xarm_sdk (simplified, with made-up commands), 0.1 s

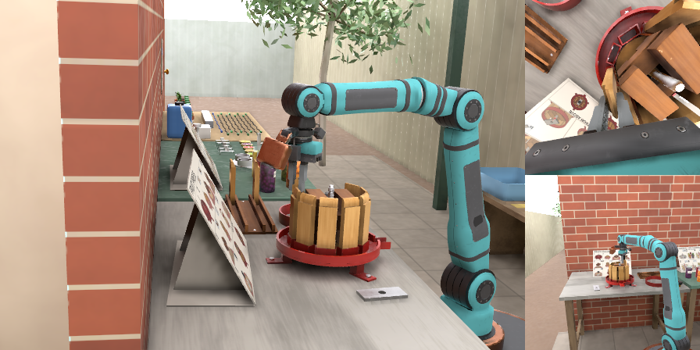R 718 192 191, 1 0 -100, -76 65 -1, 15. Camera 1168 1720 594, -22 -95 -23, -98 22 4
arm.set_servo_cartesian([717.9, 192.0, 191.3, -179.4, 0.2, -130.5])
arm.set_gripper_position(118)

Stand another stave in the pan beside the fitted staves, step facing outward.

arm.set_servo_cartesian([718.3, 192.0, 183.9, -179.4, 0.2, -130.5])
arm.set_gripper_position(10)
